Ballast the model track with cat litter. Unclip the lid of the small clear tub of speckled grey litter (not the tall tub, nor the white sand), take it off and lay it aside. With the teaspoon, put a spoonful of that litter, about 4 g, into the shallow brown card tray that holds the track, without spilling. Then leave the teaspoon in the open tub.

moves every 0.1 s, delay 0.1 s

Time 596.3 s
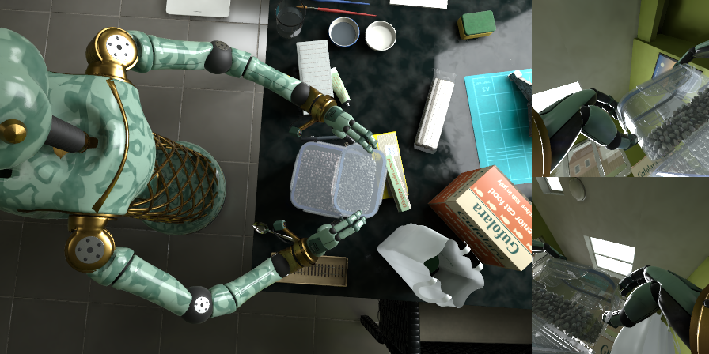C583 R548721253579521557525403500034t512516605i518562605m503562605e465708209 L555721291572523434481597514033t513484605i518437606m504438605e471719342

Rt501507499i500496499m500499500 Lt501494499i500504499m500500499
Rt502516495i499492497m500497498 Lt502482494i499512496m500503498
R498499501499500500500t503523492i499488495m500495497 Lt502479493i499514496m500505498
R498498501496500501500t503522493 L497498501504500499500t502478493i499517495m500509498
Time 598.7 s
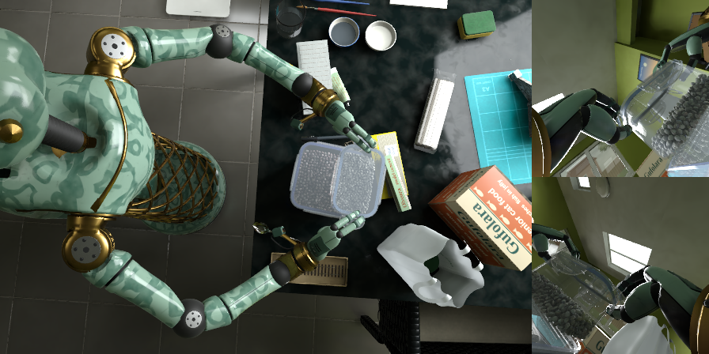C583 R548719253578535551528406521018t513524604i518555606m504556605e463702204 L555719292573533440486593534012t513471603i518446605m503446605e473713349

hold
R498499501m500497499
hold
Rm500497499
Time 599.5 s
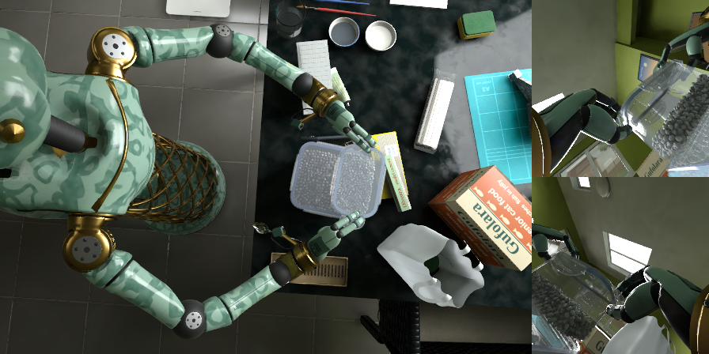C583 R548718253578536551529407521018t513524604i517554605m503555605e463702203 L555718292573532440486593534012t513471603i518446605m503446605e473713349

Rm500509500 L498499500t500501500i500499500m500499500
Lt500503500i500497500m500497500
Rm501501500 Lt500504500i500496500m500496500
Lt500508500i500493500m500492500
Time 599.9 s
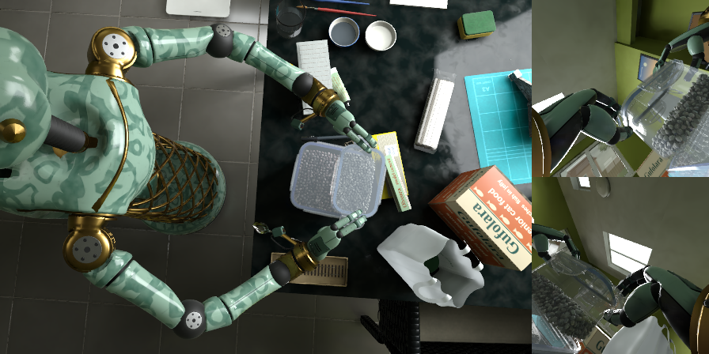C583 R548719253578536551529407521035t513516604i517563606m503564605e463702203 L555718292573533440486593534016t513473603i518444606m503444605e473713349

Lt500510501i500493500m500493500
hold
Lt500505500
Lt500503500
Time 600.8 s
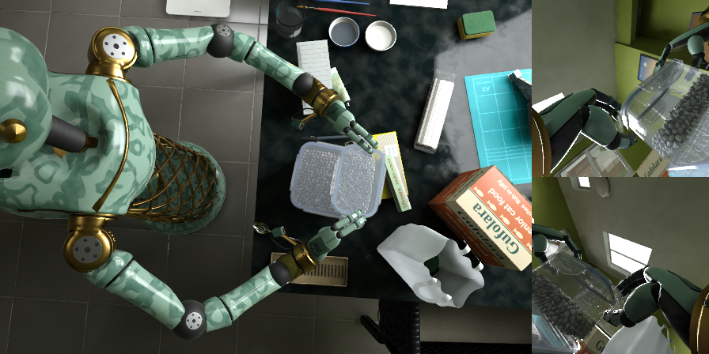C583 R547719251578536551529407521035t513515604i517563606m504563605e462702202 L555719293573533440486593534035t512484604i518436606m503437605e473712350

R494503484 L502503519e505491499
R494501484 L501501518i499502499e505490499
R494500483 L501500518e504493497
R495500487 L500500515e504495495
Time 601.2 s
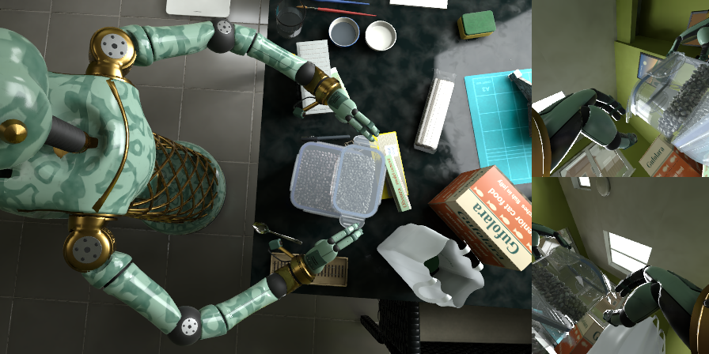C583 R546721245578537551530407522035t513515604i517563606m504563605e461701200 L557721300572534440485593535035t512484604i518436605m503437605e474710351

R497500494
hold
L497499500
hold
hold
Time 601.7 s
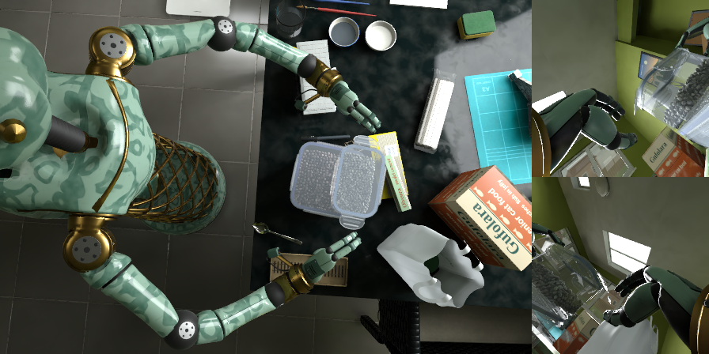C583 R545721241578537551530407522035t513515604i517563606m504563605e460700199 L558721304573534440485593535035t512485604i517437605m503437605e475708351

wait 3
R498501501504499506500 L492492502502496505500
R498502501509498512500 L486485503503493510500
R498501501510498514500 L483483505504493512500
R498501501510498514500 L484485503504493512500
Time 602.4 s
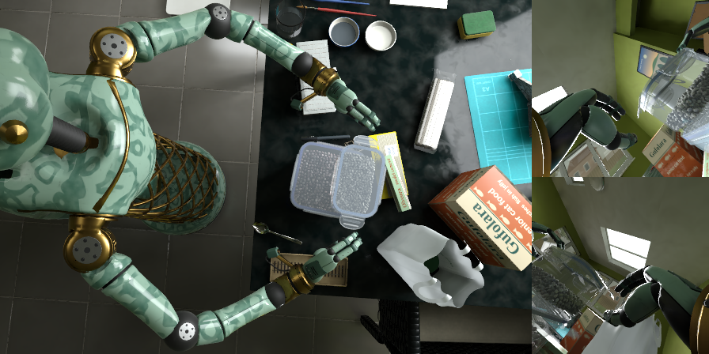C583 R545722241574540555538409516035t513515604i517563606m504563605e460700199 L556718305573541445476590536035t512485604i517437605m503437605e471707360

R499502501510498514500 L485486498504494512500
R499503501509498514500 L486487495504495512500e491525495
R499503500509498513500 L487488497504495511500e495524489
R499503500511497516500 L489487497505492513500e502512487
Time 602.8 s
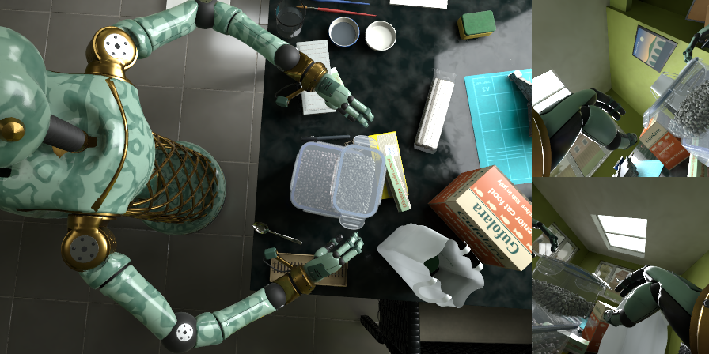C583 R545723242562546563556418505035t513515604i517563606m504563605e460697198 L550712305568558455457581538035t512485604i517437605m503437605e465712364

R499504501515496521500 L490485491507489518500e514496484
R499505502518496525500 L494486484507487521500e525481479
R499506501519495526500 L499491476507487523500e531471471
R499507501519495526500 L504495468508487523500e533462460
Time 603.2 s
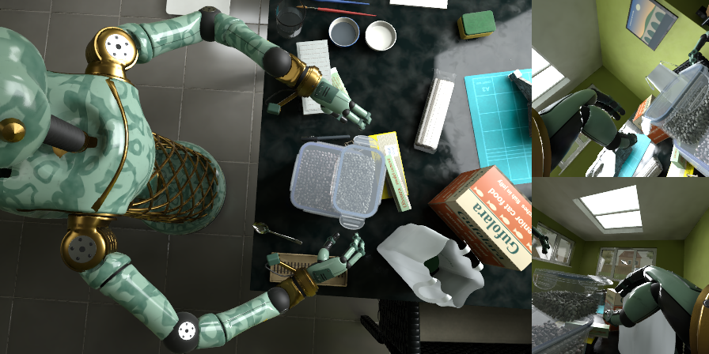C583 R545725242543547577579439493035t513515604i517563606m504563605e462694199 L546707301556577471432563536035t512485604i517437605m503437605e470712358

R499506502519496527500 L508499461508487522500e529455451
R499505502517496524500 L509501462507489519500e520456447
R498504501513497518500 L507502471505492513500e510466454
R497503502510498514500 L506502479504494510500e503475457
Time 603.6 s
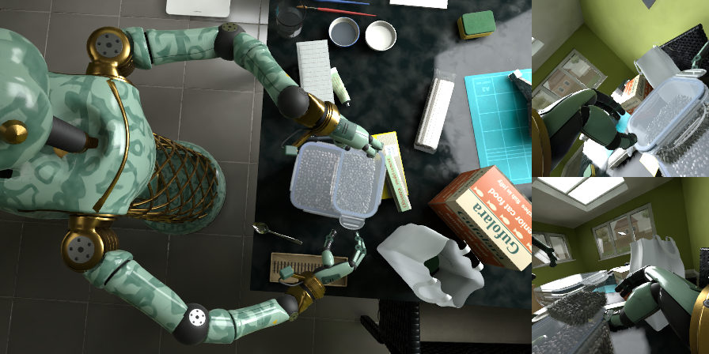C583 R545728243521536591596477487035t513515604i517563606m504563605e466691205 L549707286531594489409533526035t512485604i517437605m503437605e482694338

R496502504508498513500 L507502481503494509500
R497502504507498511500 L504503483502495508500
R497501502504499506500 L500503492
hold
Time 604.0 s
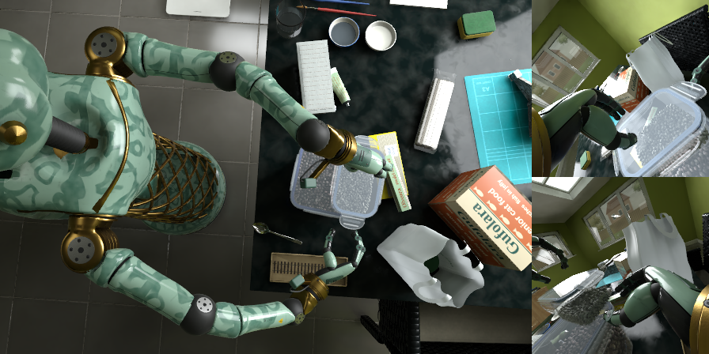C583 R544729243511527596599498489035t513515604i517563606m504563605e469692209 L552708276518598496403518519035t512485604i517437605m503437605e481683319

R497498503500500500500 L497501503
L496501503500500500500
hold
hold
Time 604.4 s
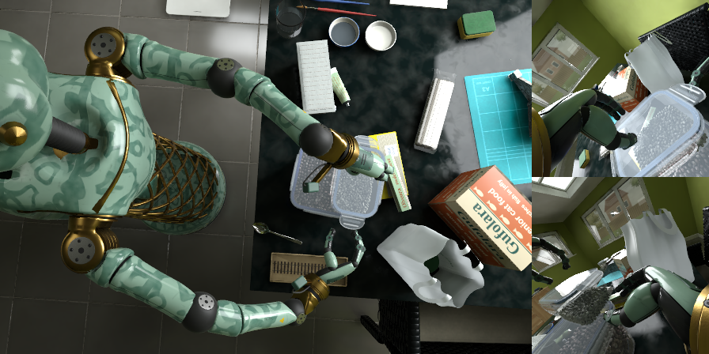C583 R544729244510526596599500490035t513515604i517563606m504563605e469693209 L553708276517599497403517519035t512485604i517437605m503437605e481683317

hold
hold
R495499501 L496501504
hold
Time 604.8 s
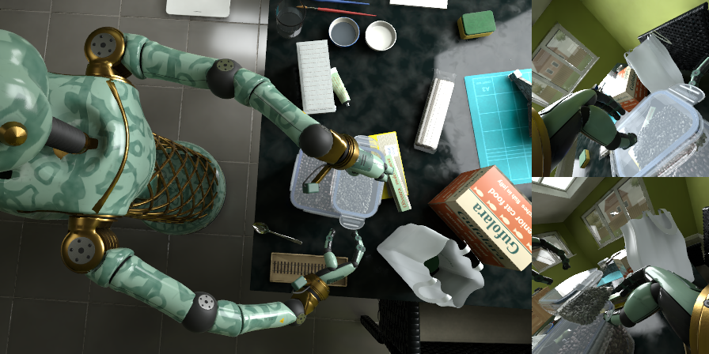C583 R544729243510526596599500490035t513515604i517563606m504563605e469693209 L553708275517599497403517519035t512485604i517437605m503437605e481683317

L496501503
hold
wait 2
Rt500497501i500505500m500501500
Rt500484501i501519498m500511500
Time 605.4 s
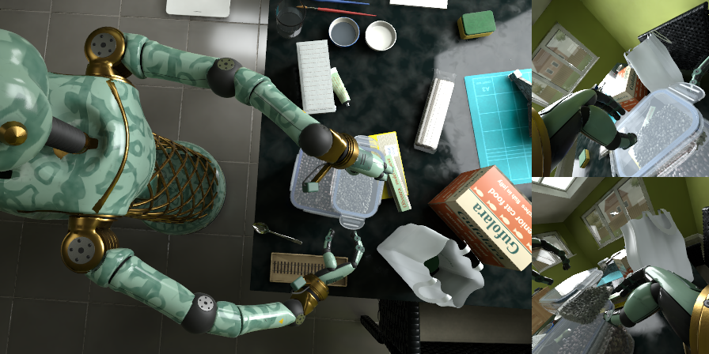C583 R544729243510526596599500490035t513515604i517563606m504563605e469692209 L553709276517599497403517519035t512485604i517437605m503437605e481683318

Rt500470496i501534491m500528496
Rt499463488i500539485m500536491
Rt499470486m500531489
Rt499481487i500515491
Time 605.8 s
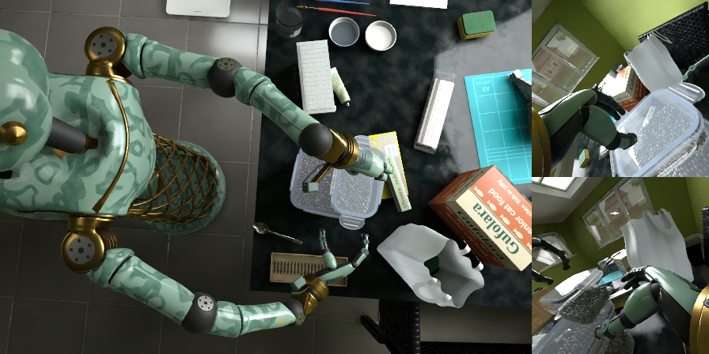C583 R544729243510526596599500490081t512488602i518595599m504588602e469692209 L553709276517599497403517519035t512485604i517437605m503437605e481683318

Rt501492492m500512492
Rt501497496m500507495
Rm500504497
Lt507497501i501494501m500498501
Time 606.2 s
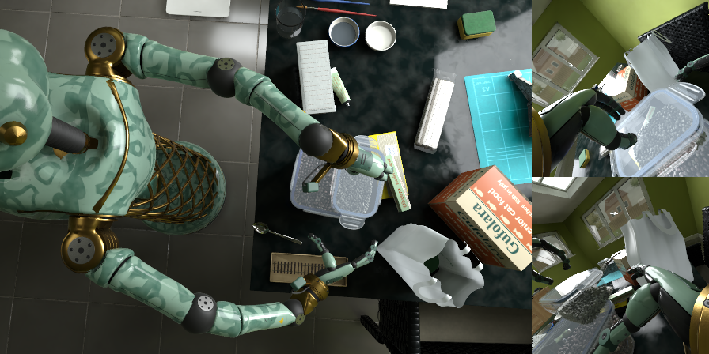C583 R544729243510526596599500490081t513470589i518610590m504609591e469692209 L553709276517599497403517519035t512485604i517437605m503437605e481683318

Lt529483497i502483500m500488503
Lt543465485i503459489m500466500
Lt537450471i504453479m500451491
Lt511445462i503466481m501450479
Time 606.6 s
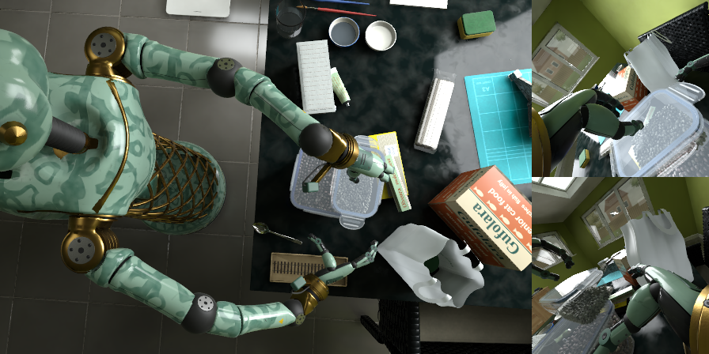C583 R544729243510526596599500490081t513469589i518610590m504610591e469692209 L553709276517599497403517519038t540470602i519417604m503422608e481683318

Lt493460471m501469481
Lt491481485i501494494
Lt493493496i500501500m500497497
Lt497499500i499517509m500511507
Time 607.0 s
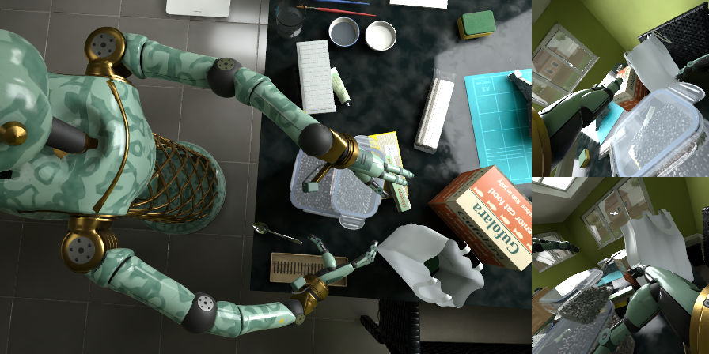C583 R544729243510526596599500490081t513469589i518610590m504610591e469692209 L553709276517599497403517519026t553417564i522383585m504374589e481683318

Lt500501502i498537510m500532513
R496499502 Lt500502503i498540503m500548507
Lt502502502i499530495m500540499
Lt501502502m500522495
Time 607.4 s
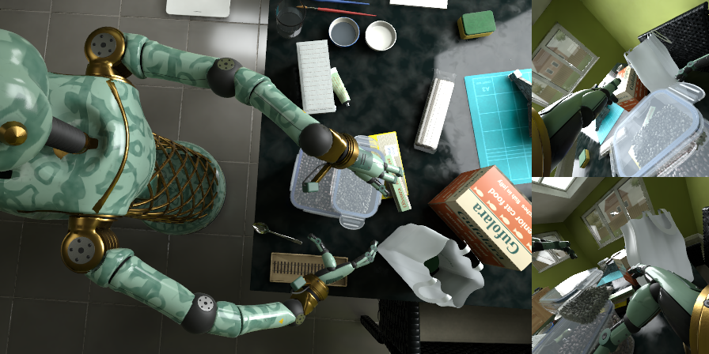C583 R544729243510526596599500490081t513469589i518610590m504610591e469692209 L553709276517599497403517519000t552417565i520417595m504405601e481683318

Lt501502501i500506496m500508496
Lt501502501m500504497
Lt510507500i499504502m500505501
Lt527516492i500506504m499507504
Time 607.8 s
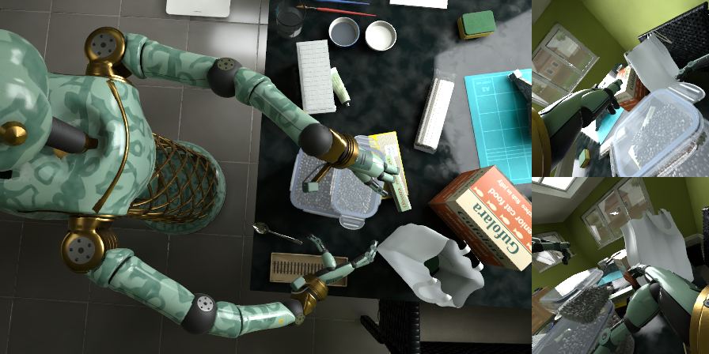C583 R544729243510526596599500490081t513469589i518610590m504610591e469692209 L553709276517599497403517519000t553419567i520432588m504428594e481683318

Lt528519490i500507504m499507504
Lt526520486i500507503m500510500
Lt521523486i500507503m500512498
Lt518526486i500507502m500512497
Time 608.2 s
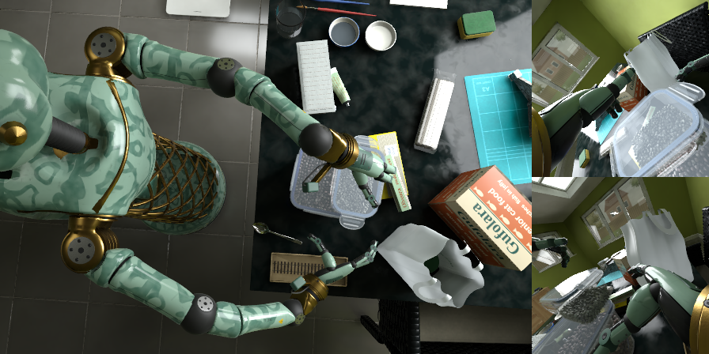C583 R544729243510526596599500490081t513469589i518610590m504610591e469692209 L553709276517599497403517519000t581437558i520439593m503437598e481683318

Lt514528487i499507502m500511497
Lt510528487i499508501m501511497
Lt506528487i499508500m501510496
Lt502528486i499509498m501510496
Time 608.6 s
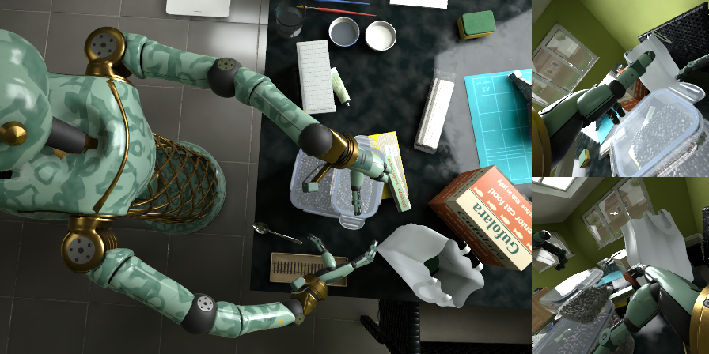C583 R544729243510526596599500490081t513469589i518610590m504610591e469692209 L553709276517599497403517519006t601468542i519448596m504451594e481683318

Lt500523488i499510497m500510495
Li499510497m500509495
Li499510496m499509494
R497499502 Li499510495m500506496
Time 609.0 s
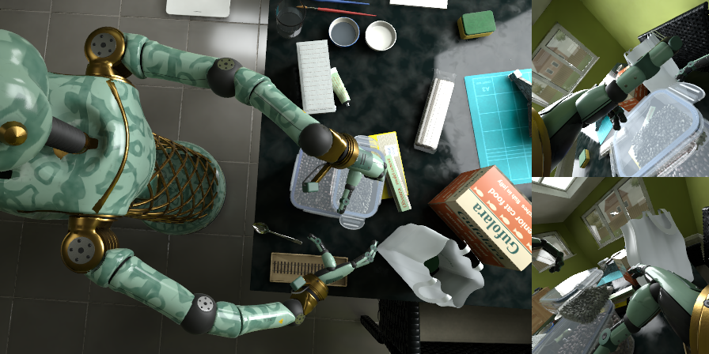C583 R544729243510526596599500490081t513469589i518610590m504610591e469692209 L553709276517599497403517519022t603496528i518460593m504464589e481683318

R499499509 Li499509494
R502499518
R504498522500501500500
R504499522
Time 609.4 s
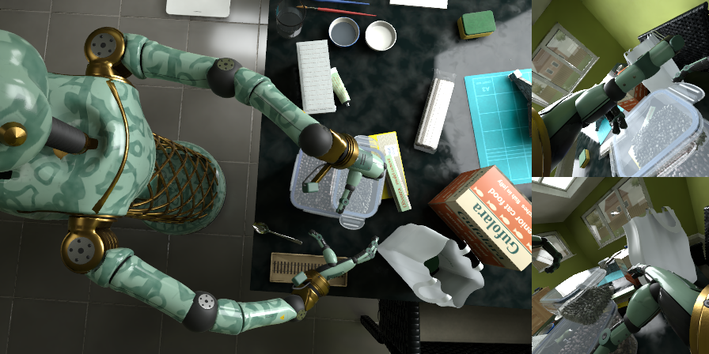C583 R545729247510526596599500490081t513469589i518610590m504610591e470692210 L553709276517599497403517519014t603497528i516471587m504470585e481683318

R503499520 Li500501500
R502499517
R501499515
R501498515
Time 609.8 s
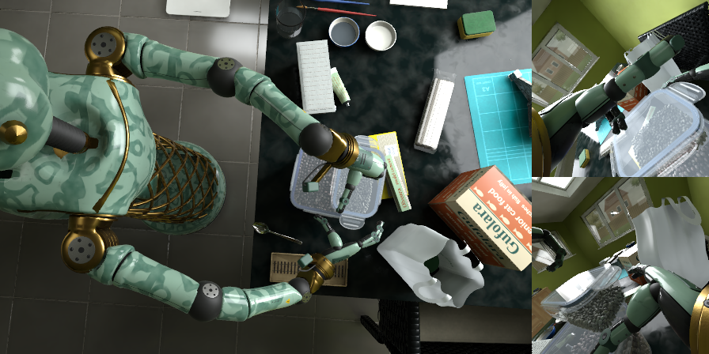C583 R548729255511526596599500489081t513469589i518610590m504610591e472693215 L553709276517599497403517519014t603497528i516472586m504470585e481683318

R501498515
R501499514
R499499510
R497499505
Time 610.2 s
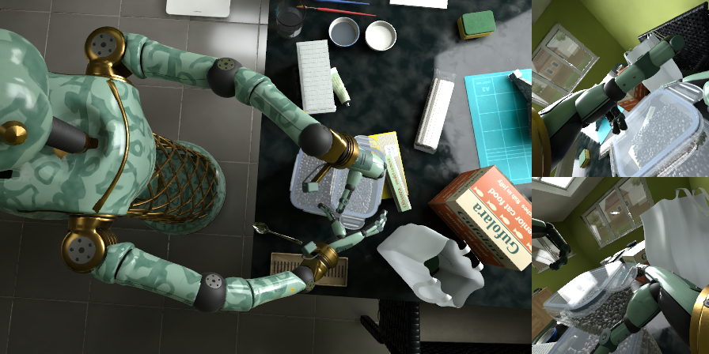C583 R550729261511526596599500489081t513469589i518610590m504610591e474693219 L553709276517599497403517519014t603497528i516472586m504470585e481683318

hold
hold
Rt500501501i500498501m500499501
Rt500507507i500490508m500490508
Rt500511510i500489509m500488509
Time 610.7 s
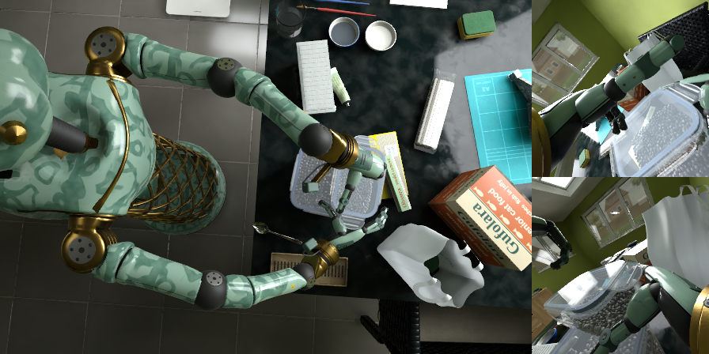C583 R550729262511526596599500489081t513469589i518610590m504610591e474693219 L553709276517599497403517519014t603497528i516472586m504470585e481683318

Rt500510508i500489508m500488509
Rt500504503i500487508m500488507
Rt501493495i500487507m500488506
Rt500491493i500487505m500488504
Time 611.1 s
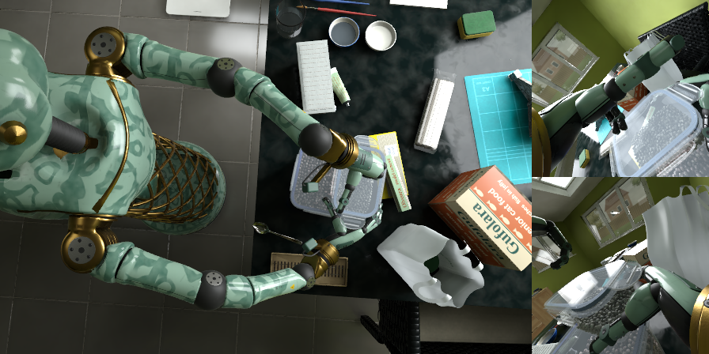C583 R550729262511526596599500489081t512479598i518596600m504596602e474693219 L552708276517599497403517519014t603498528i516472586m504470585e481683318

Ri500487503m500489502
Ri500502499m500488500
Rm500488500
Rt500500498i500504499m500496500
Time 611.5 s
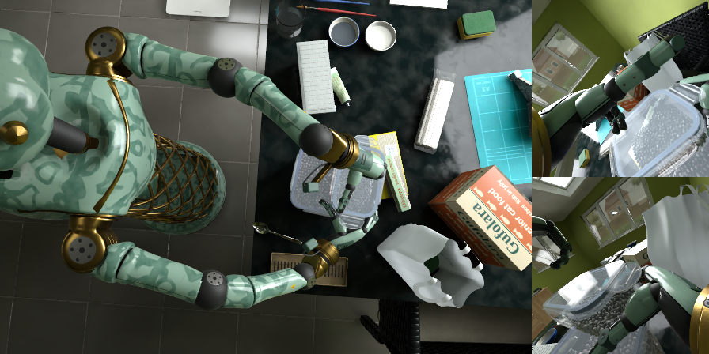C583 R550729262511526596599500489081t512470591i518584605m504581605e474693219 L553709276517599497403517519014t603498528i516472586m504470585e481683318

Rt500506503i500489502m500500501
Rt500511507i499483503m500499500
Rt500511507i499485502m500497500
Rt501512506i500489500m500495499
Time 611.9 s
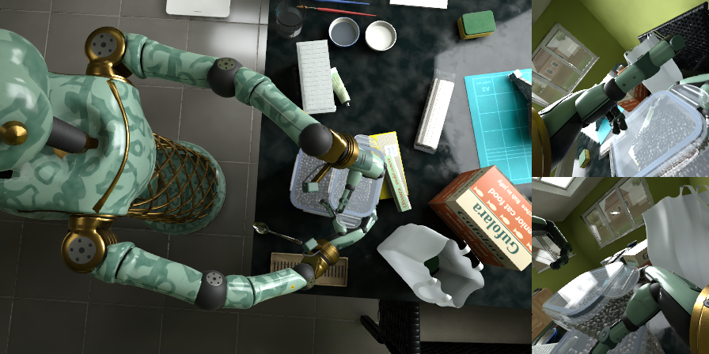C583 R550729262511526596599500489081t512474594i518579606m504578606e474693219 L553708276517599497403517519014t603498528i516472586m504470585e481683318

Rt501514506i500486499m500492499
Rt500514506i500484499m500492499
Rt500514505i500482499m500491499
Rt500513504i499480499m500490499
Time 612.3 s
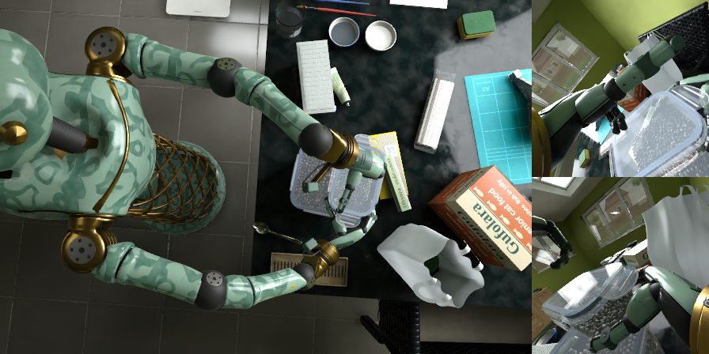C583 R550729262511526596599500489081t513483600i518577606m504576605e474693219 L553709276517599497403517519014t603498527i516472586m504470585e481683318

Rt500513504m500488499
R494499502i499478498
R490499504t499514503i500477498
R484499507e495498487
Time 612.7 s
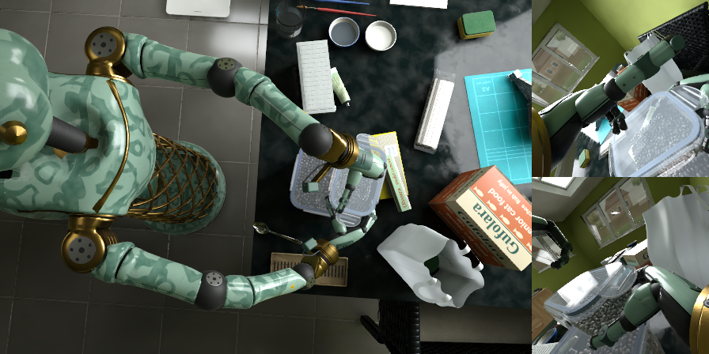C583 R550729262511526596599500489081t514484601i517578606m504576605e473693218 L553709276517599497403517519014t603498527i516472586m504470585e481683318

R480499509t498515503i500474498m500486498 L495500503
R478499509
R478499510t499515503i499472497m500484498
R478499510
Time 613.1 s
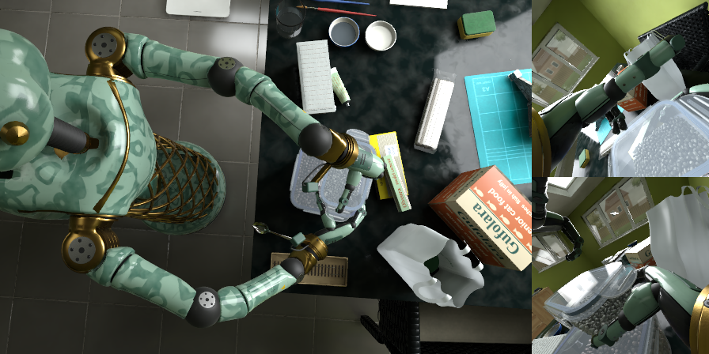C583 R543729265511526596599500488080t513485601i518578605m504577606e470691211 L552709276517599497403517519014t603498527i516472586m504470585e481683318

R479499510t499517504i499471497
R479499510
R479499510
R484499508
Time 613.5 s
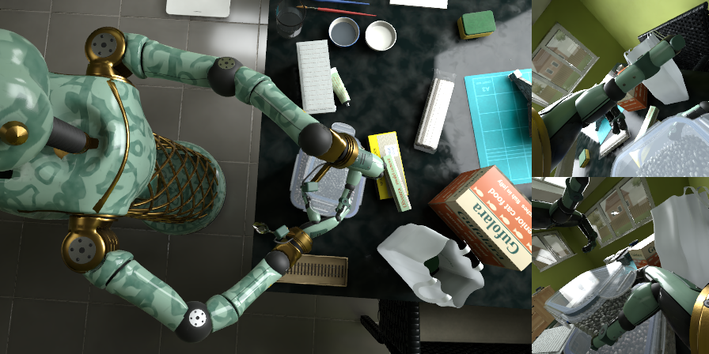C583 R535729268511526596599500488081t512484601i518578605m504576606e466692204 L552709276517599497403517519014t603498527i516472586m504470585e481683318

hold
hold
Rt499517504i499471497
hold
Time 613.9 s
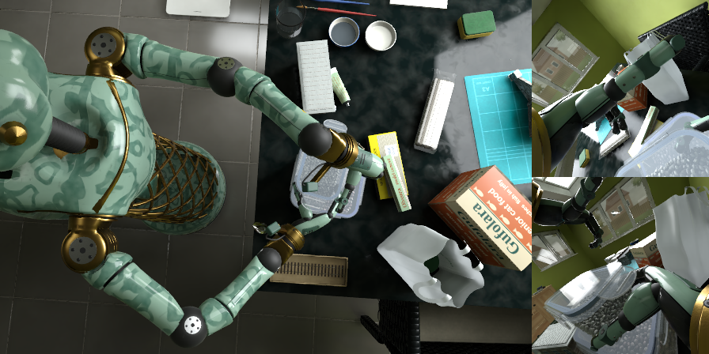C583 R531729270511526596599500489081t512484601i518577606m504576606e464694202 L552709276517599497403517519014t603498527i516472586m504470585e481683318

hold
Rt499516503
R497499504
hold
hold
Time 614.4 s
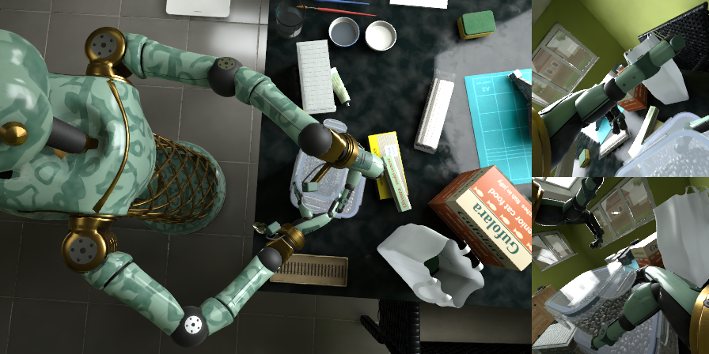C583 R532729270511526596599500489080t512484601i517577606m503576606e464694202 L552709276517599497403517519014t603498527i516472586m504470585e481683318

Ri500470496m500484498 L496509502500501500500
L496519502500503501500
L497527501500504502500
L496532501501504502500
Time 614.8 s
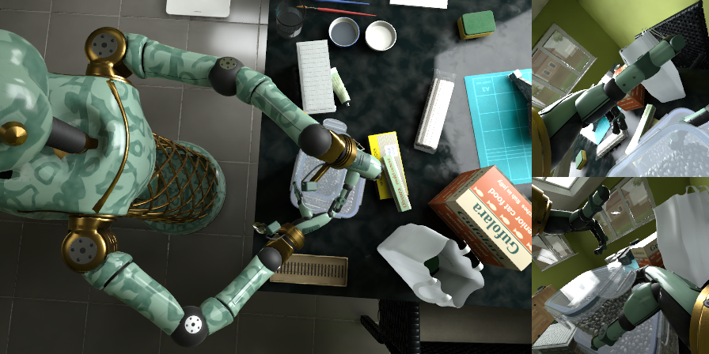C583 R532729270511526596599500489080t512484601i518577606m503576606e464694202 L552714276516599496404516522014t603498527i516472586m504470585e481686319

L495533501501504503500
L495531502500503503500
L493526503500502503500
L491521503501501504500
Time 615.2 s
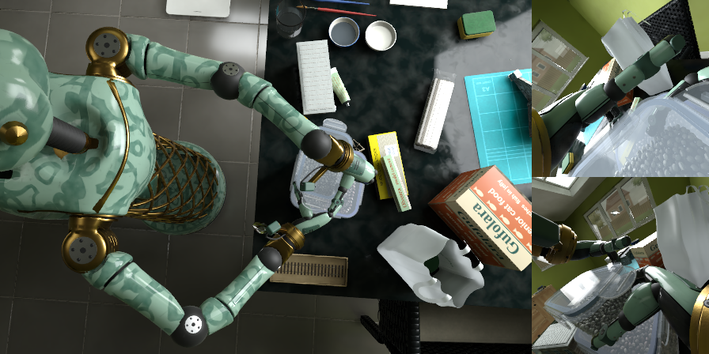C583 R532729270511526596599500489080t512484601i518577606m503576606e464694202 L552728276511599497404512526014t603498527i516472586m504470585e481692319

L488512504501501504500
L487504505501500504500
L490501505t499503499
R497498502 Lt499504500
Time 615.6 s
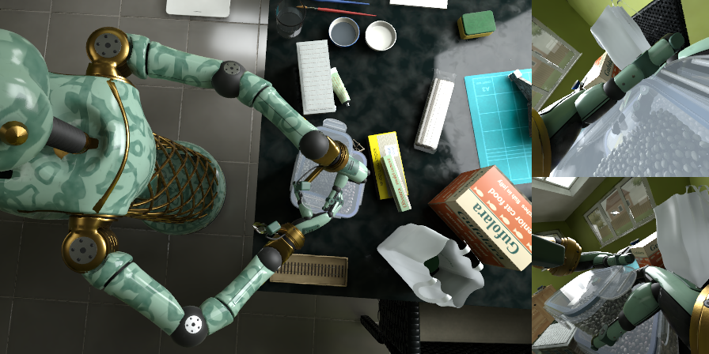C583 R531729270511526596599500489080t512484601i518577606m503576606e464694202 L549733276505600498404505527014t603497526i516472586m504470585e481694321

Rt500516503i499470496 L496501502t499505501
Lt499504503
Lt498505504i500501495m501503493
Rm501485498 Lt498506504i499503494m501507488
Lt498505505i499503494m500507488
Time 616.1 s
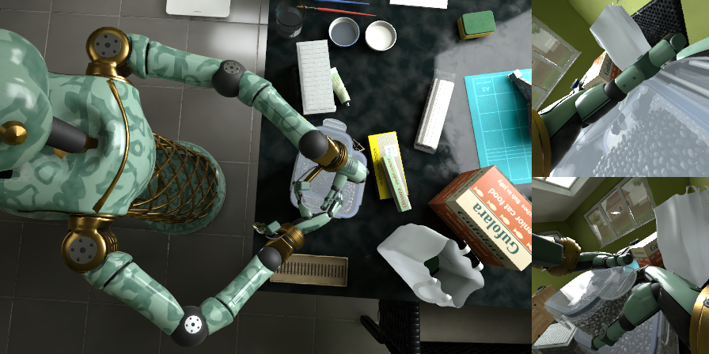C583 R531729270511526596599500489080t512484601i518577606m503576606e464694202 L548733276504600498404505527015t602500526i516473583m504471581e481694321

Lt499502503i500502494m500504490
Lt500499500i500501495m500501492
Lt501496498i500500495m500502490
Lt501496498i500500495m500503489
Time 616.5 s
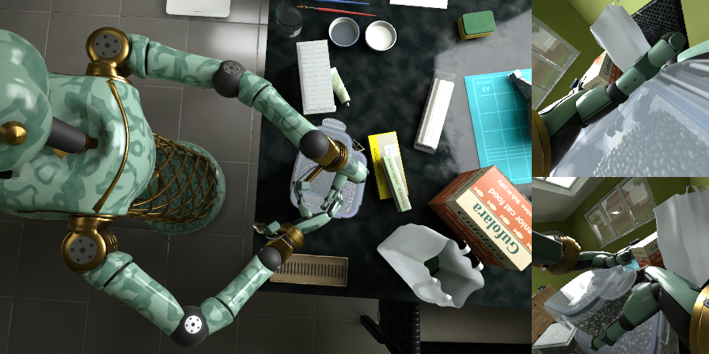C583 R531729270511526596599500489080t512484601i518577606m504576606e464694202 L548733276504600498404504527011t602499524i516476576m505475572e481694321

Lt501496498i500499496m500503488
Lt501497497i500499496m500503488
Lt500499497i500499496m500502488
Lt499503501i500499495
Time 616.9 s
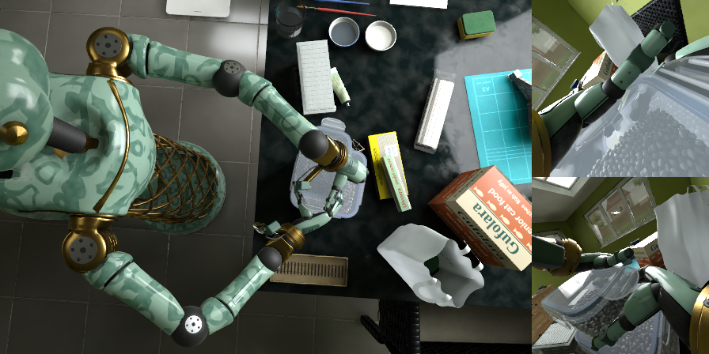C583 R531729270510526596599500489079t511484601i518577606m504576606e464693202 L548733277504600498404505527004t604492518i516475570m504477565e481695321

Rt502516504m499486499 Lt498509507i500499496
Lt498510510i500499496
Li500498496
Lt498507509i501498496m500501494
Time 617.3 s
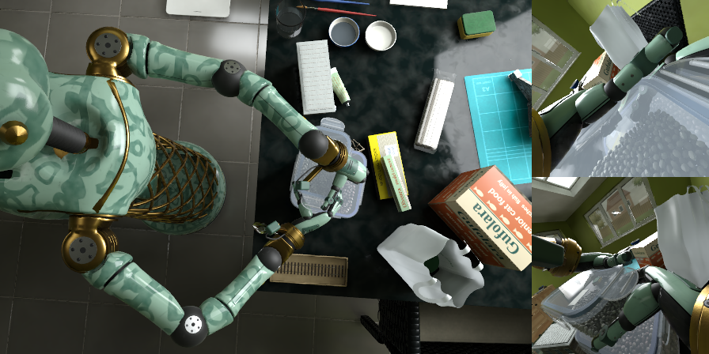C583 R531729270510526596599500489080t511483601i518576606m503575606e464693202 L548733277504600498404505527012t602500524i516473565m504477559e481694321

Rt502517504i499473497 Lt497505509i501498496m500500495
Lt498503509i501498496m500500495e498504494
L498501501501500497500t499500507i500498496m500500494
R498499502 L499501501500500495500t501497500i500498496m500500494
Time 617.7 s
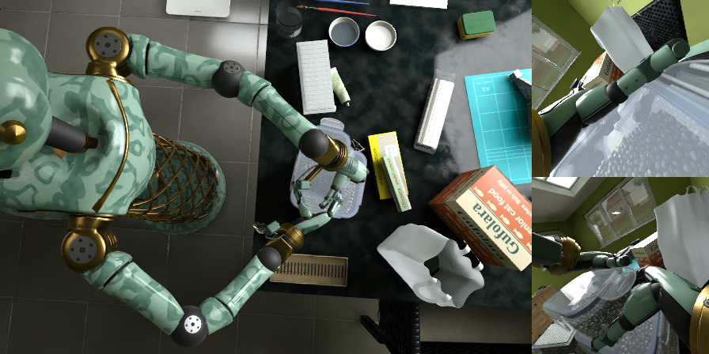C583 R531729270511526596599500489080t511483601i517576606m503575606e464694202 L548732276504600497404505527017t601503528i517471560m504477554e481695321

L499501502500500495500t501497497i500497497m500499494
Lt501498497i500497497
L498501502t501497498i500497497
Lt501496498i500497497m500500496
